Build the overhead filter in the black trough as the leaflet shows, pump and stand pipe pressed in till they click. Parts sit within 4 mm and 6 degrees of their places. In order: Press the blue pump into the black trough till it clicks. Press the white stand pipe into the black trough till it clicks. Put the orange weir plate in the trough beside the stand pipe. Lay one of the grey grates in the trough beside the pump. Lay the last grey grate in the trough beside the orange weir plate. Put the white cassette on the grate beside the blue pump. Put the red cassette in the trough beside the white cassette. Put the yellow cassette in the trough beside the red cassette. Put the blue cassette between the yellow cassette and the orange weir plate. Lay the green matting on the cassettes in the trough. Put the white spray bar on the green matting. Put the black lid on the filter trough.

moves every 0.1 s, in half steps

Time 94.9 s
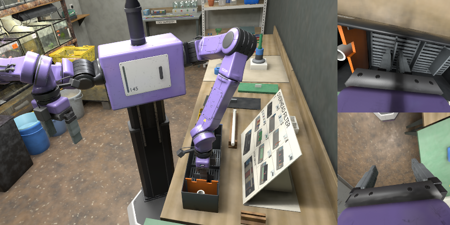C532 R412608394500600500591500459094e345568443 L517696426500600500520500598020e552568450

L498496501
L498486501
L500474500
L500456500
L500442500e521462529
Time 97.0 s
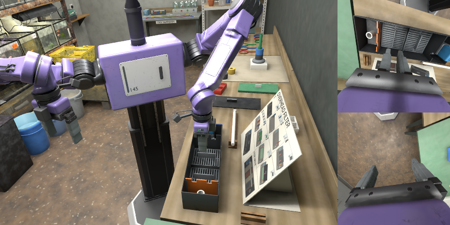C532 R412608394500600500592500460094e345568442 L518655426500600500520500598020e561546473

L503500501 B500500546
R506500500 B500500559
B500500563
L505500502 B500500560
R500498500 L501500502 B500500549
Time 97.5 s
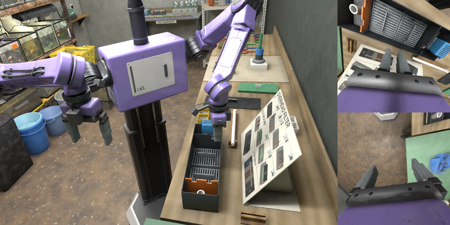C532 R438609387500600500598500479094e362568421 L534655440500600500500500600020e567546495

B500500533
R496500499 B500500515
L495500498 B504500511
R496500499 B510500521
L501500497 B518501539
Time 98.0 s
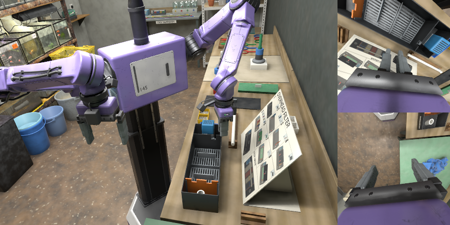C532 R448608384501600500599499488094e371568411 L540655446501600500491500600020e569546503

R509502497 B524501553
L510504499501498502500 B529502563
B531502569
B532502571
L499498503 B531502567
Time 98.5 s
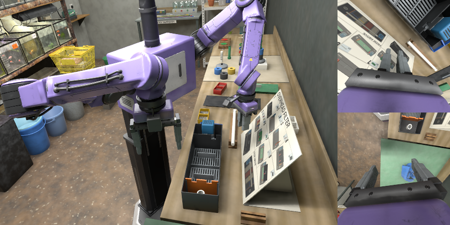C532 R488609373500600500599500511094e406568382 L563656454500600500467500595020e577546517

B528502560
B522501550
B516501535
R494498502 B509500519
L494498500
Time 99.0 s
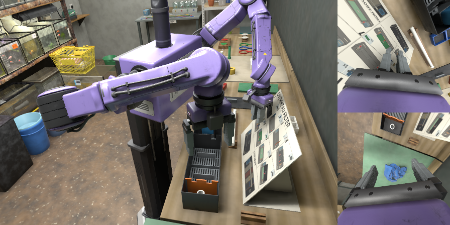C532 R517609372500600500596500527094e434568367 L578656464500600500453500588020e581546528

R489498500 L493498498
hold
L499500498500502500500
hold
L503500501
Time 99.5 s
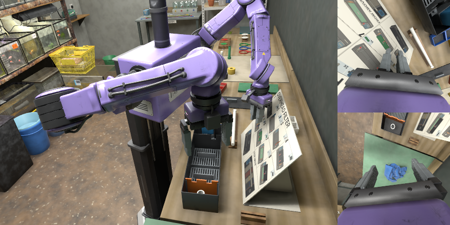C532 R516608372500600500596500527094e433568367 L577655463500600500453500588020e581546527

hold
hold
hold
hold
hold
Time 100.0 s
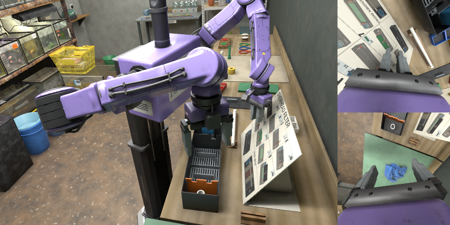C532 R516608372500600500596500527094e433568367 L577655463500600500453500589020e581546527

L500500519500502500500
L500498542500504500503
L502494578500510500500
L507494604500516500503e494502608
L514498624500522500500e493514636
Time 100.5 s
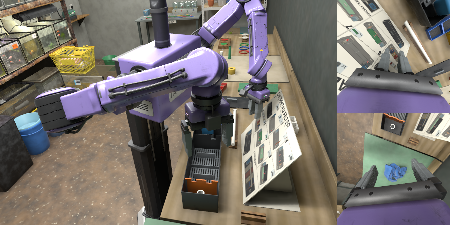C532 R516609371500600500596500527094e433568367 L578655474500600500458500591026e580545538

L523504632500526500503e486530651
L536510632500530500500e478544652
L549518625502534499500e469558645
L567526612502538499500e469564623
L585532595502538499505e478566593
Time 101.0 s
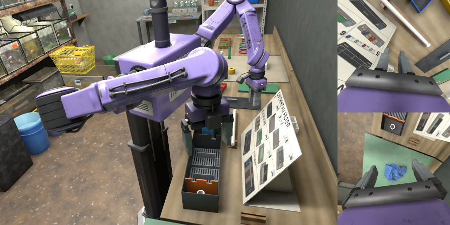C532 R516608372500600500596500527094e433569367 L586657501500600499479501598029e575555571

L605540573502538499500e495564559
L618546552504536499500e516566528
L627552529504534499500
L629556511504532499500
L628560495502528499500
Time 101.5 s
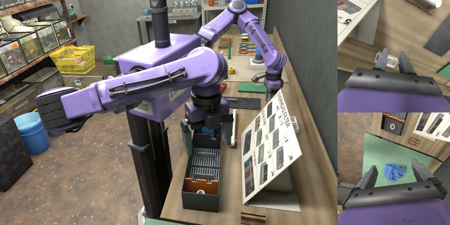C532 R516608372500600500596500527094e433569367 L611667512499600500506500600034e579569577

L623564482501524497503
L616566474499522498500
L601564468499520498500
L575554473499514498500e539534435
L548540481499508498500e524530460
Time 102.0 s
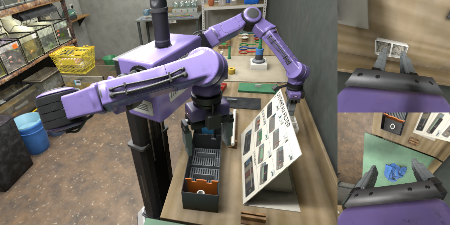C532 R516608372500600500596500527094e433568367 L634680507499600501522500598037e591575559

L524522489e512520481
Le504510494
hold
L502500499499500498500
hold
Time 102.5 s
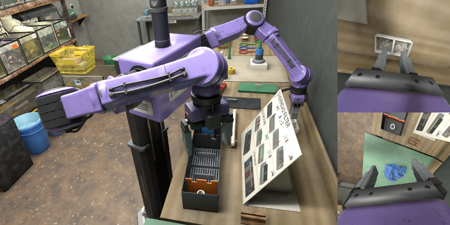C532 R516608372500600500596500527094e433568367 L637683506500600500523500597037e593578557

hold
hold
hold
L497510499
L497524499
L497544497
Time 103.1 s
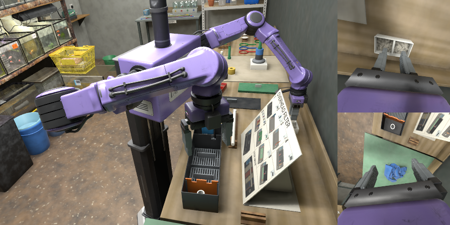C532 R516608372500600500596500527094e433568367 L636686506500600500523500597037e593578556

L497558497
L497556497
L497544499
L497524499
hold
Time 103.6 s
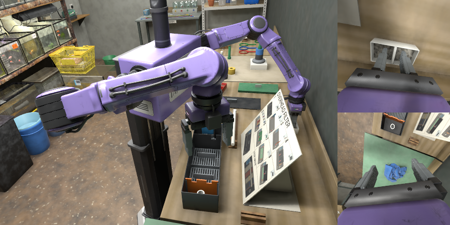C532 R516608372500600500596500527094e433568367 L636695505500600500523500597037e595583551

L500502500
hold
L500500500500500500463
L500500500
hold
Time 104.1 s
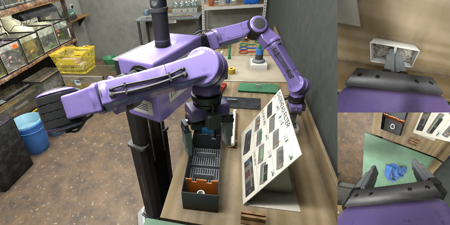C532 R516608372500600500596500527094e433568367 L636695505500600500523500597005e596583551

hold
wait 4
L500488500
L500472500
L500446500
L498428501e484470533
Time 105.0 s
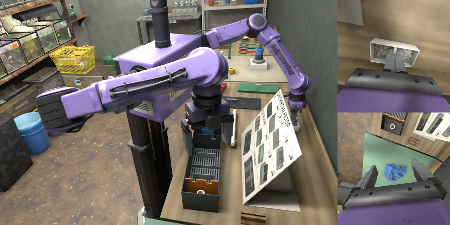C532 R516608372500600500596500527094e433568367 L636690505500600500523500597005e595581553

L498428501e485474531
L500444500e487480524
L500468500e493486511
hold
hold
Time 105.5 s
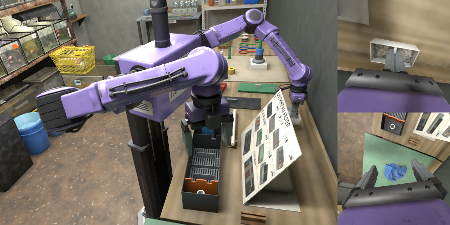C532 R516608372500600500596500527094e433568367 L636681505500600500523500597005e592576557

hold
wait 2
B500500505
B500500515
B500500527
L501500504 B500500537
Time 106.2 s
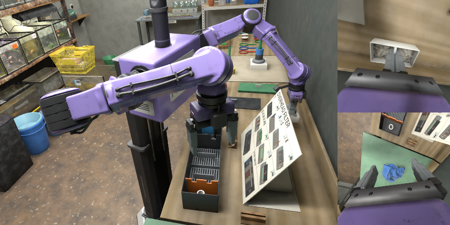C532 R520609373500600500595500531094e438568365 L635681511500600500520500598005e590576562

R503498503 B500500547
L499500504 B500500556
B500500563
R501500502 B500500569
B500500574
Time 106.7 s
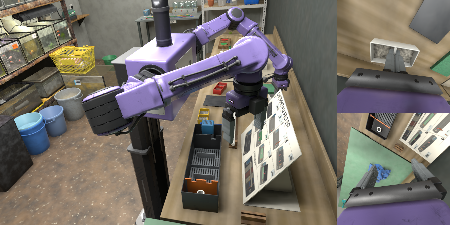C532 R544608385500600500587500550094e465568360 L628681544500600500499500600005e572576584

L499498503 B500500579
B500500581
B500500582
B501500581
B501500580
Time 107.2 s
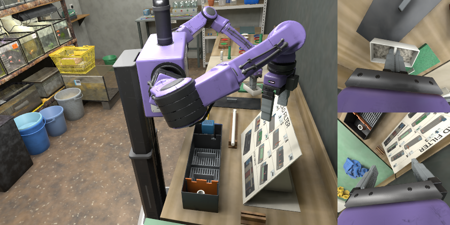C532 R573608410500600500568500573094e505568363 L605681587500600500470500595005e541576608

B500500576
B500500571
B500500564
L499498498 B500500557
B500500548
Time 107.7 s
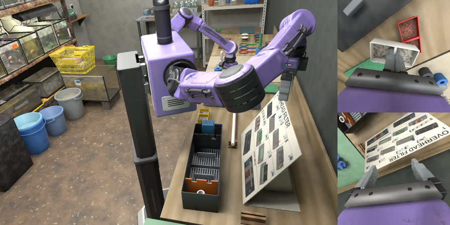C532 R590608437500600500548500588094e536568374 L578681616500600500447500585005e510576621

B500500539
L503498497 B500500529
R499500496 B500500518
hold
L501498497 B495500494
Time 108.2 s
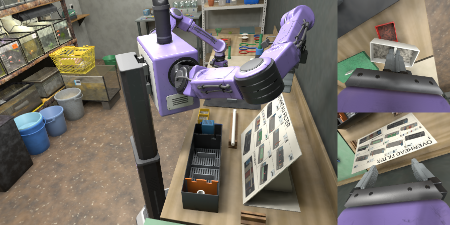C532 R595608448500600500539500592094e547568380 L566681625500600500439500579005e498576623

B485500479
R496500495 L501498496 B473501463
R488496491 B463502449
L495492493501502497500 B455502438
B449503432
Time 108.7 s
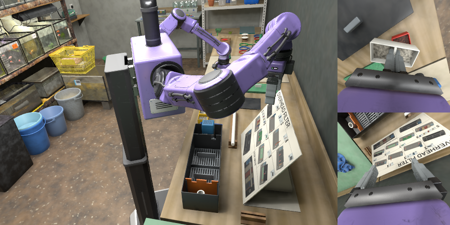C532 R573609428500600500552500586094e516568368 L569681607500600500451500587005e502576615

B445504426
R499500503 B443504424
B444504426
L498498501 B448504431
B453503438
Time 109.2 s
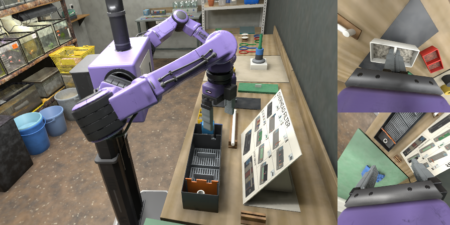C532 R523608399500600500573500569094e452569357 L568681573500600500476500597005e505576599

B460502449
L503504503 B469502461
L504504505 B480501473
R507500502
R509502501 L504502505
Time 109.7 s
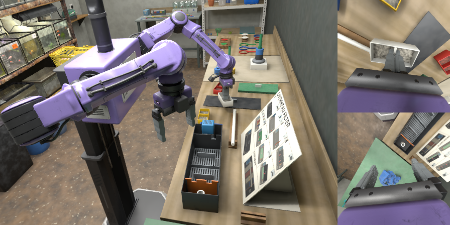C532 R496608391501600500581499559094e421569358 L563680558501600500489500599005e505576592

L505502502
hold
hold
hold
hold
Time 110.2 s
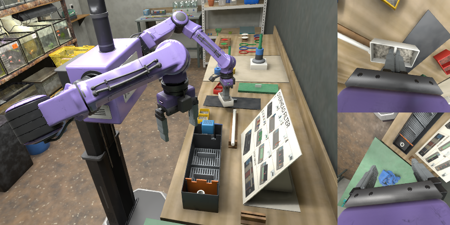C532 R498608391500600500581500559094e422568358 L564681558500600500489500599005e505576592

R502500499
hold
hold
hold
hold
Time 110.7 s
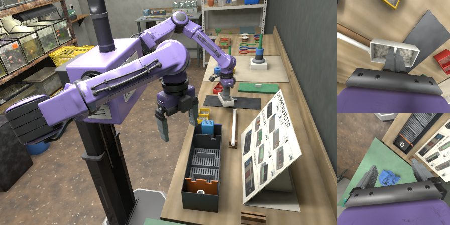C532 R498608391500600500581500559094e422568358 L564681558500600500489500599005e505576592

L500490483500496500500
L503480465500490500500
L503464435500482500500
L501450413500474500500
L496440393500466500500e521456446
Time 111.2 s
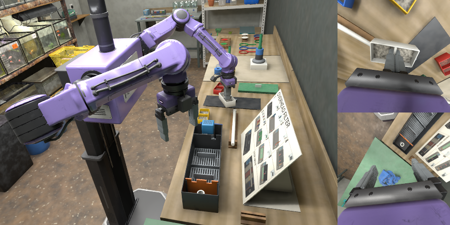C532 R498608391500600500581500559094e422568358 L564676549500600500480500598005e507572587

L493436384500462500500
L487438379498460501500
L481440380498458501500
L474444380498456501500e511452422
L467448378500456500500e507454419
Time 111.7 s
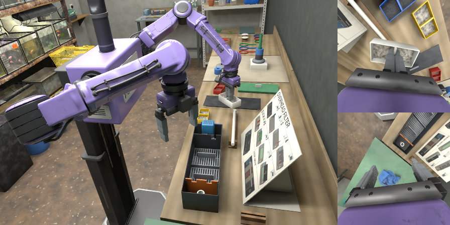C532 R498608391500600500581500559094e422568358 L562663523500600500451500587005e511561572

L461452378500456500500e502456416
L455458378500454500500e499458413
L449464380498454501500
L441468383498454501500
L435474387498454501500
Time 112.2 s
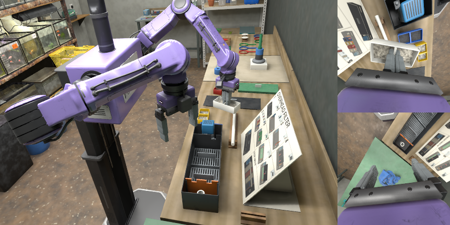C532 R498608391500600500581500559094e422568358 L552654497500600500424500565005e510551552

L429478389500454500500e476466409
L421486392500454500500e472472410
L416494396500454500500e468478410
L413512404500456500500e458480400
L415532411498460501500e456490393
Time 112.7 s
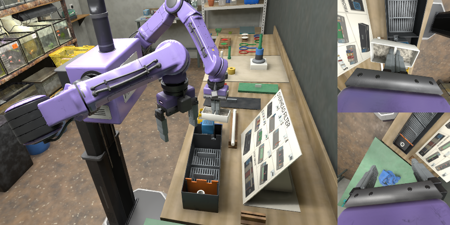C532 R498609391500600500581500559094e422568358 L535652473500600501407500536005e504545532

L432560433498468501500e469510401
L452580455498478501500e488528419
L475576477e502536446
L490558491e508530468
L500532500499498498500e505518485
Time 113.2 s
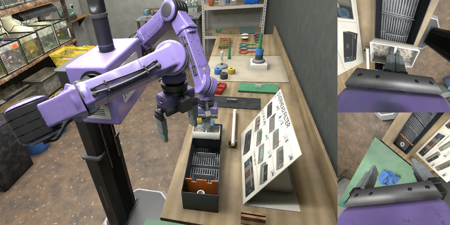C532 R498609391500600500581500559094e422568358 L525666463500600500402500520005e500549515

hold
hold
hold
hold
hold
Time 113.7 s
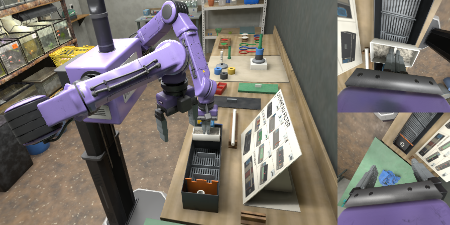C532 R498608391500600500581500559094e422568358 L525668464501600500402500520005e501550514

hold
hold
hold
L499506503
L499516504
L500532506
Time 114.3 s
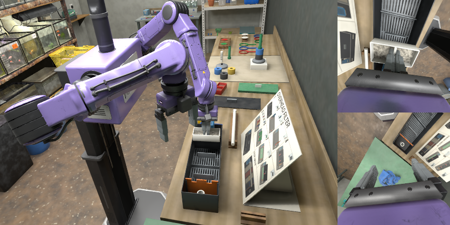C532 R498608391500600500581500559094e422568358 L525669464500600500402500520005e501551514

L499546504
L501558504
L501564504
L501566504498500501500
L499566503
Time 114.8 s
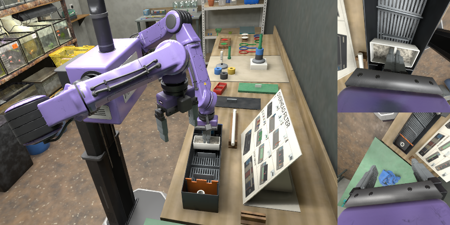C532 R498608391500600500581500559094e422568358 L525683465500600500402500520005e504558510

L499558503
L500548500e512538485
L500536500e509530490
L500524500e506522494
L498514501e502512495
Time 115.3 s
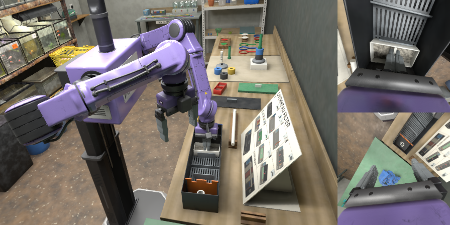C532 R498609391500600500581500559094e422568358 L525692465500600500402500520005e506566507

hold
hold
hold
hold
L500502500500500500517
hold
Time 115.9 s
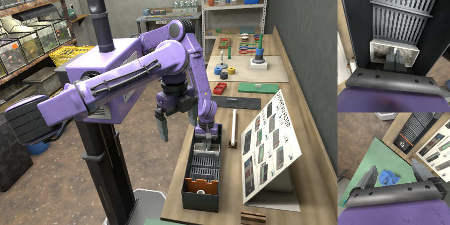C532 R498608391500600500581500559094e422568358 L525692465500600500402500520020e506566506

hold
hold
L500492500
L500480500
L500462500
